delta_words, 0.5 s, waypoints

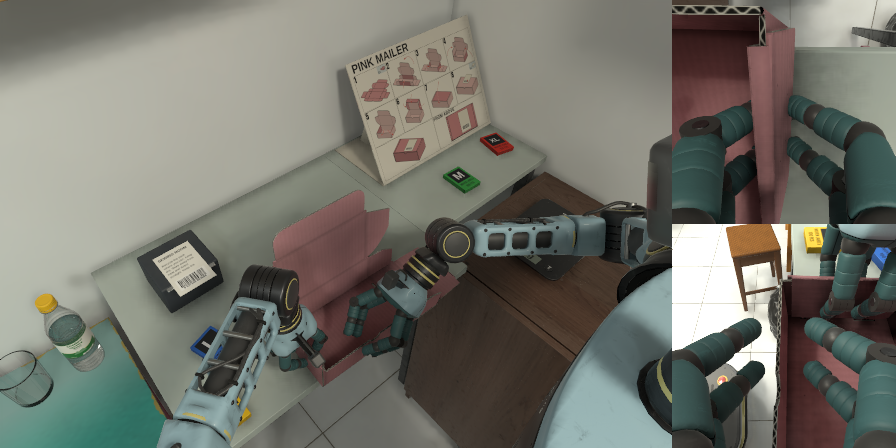R 41 715 415, -64 58 -50, -63 -2 78, 29, tips 19 -23 131, 19 22 131, -19 23 131, -19 -23 131. L -68 760 417, 13 98 11, -78 17 -60, 2, tips 18 8 130, 19 -11 132, -19 -11 132, -19 8 131. Base. Camera 1639, -1 72 69, 100 1 0

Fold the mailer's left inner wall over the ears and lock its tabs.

R left 9 down 5 near 2 tipaway 0 open 1t500500500i500500500m500499500r500500500 L down 2 tipaway 0 close 2t500479488i501536475m501536475r501466477 B500500500
